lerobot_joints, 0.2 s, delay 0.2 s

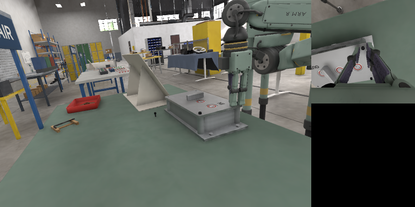R joints -68 101 65 131 65 101 148, 547 -1 954, 0 0 -100, 59 81 0, 18. Torso joints 615. Base. Camera 1070 247 1139, -60 -74 -30, -75 65 -12
{"j1.pos": -67.9, "j2.pos": 100.6, "j3.pos": 64.6, "j4.pos": 131.3, "j5.pos": 64.9, "j6.pos": 101.2, "j7.pos": 147.8, "grip.pos": 15, "t1.pos": 615.2, "forward.pos": 0.0, "left.pos": 0.0, "turn_left.pos": 0.0}

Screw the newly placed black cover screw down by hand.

{"j1.pos": -71.6, "j2.pos": 107.3, "j3.pos": 67.4, "j4.pos": 131.2, "j5.pos": 62.2, "j6.pos": 94.5, "j7.pos": 114.3, "grip.pos": 15, "t1.pos": 615.7, "forward.pos": 0.1, "left.pos": 0.0, "turn_left.pos": 0.0}
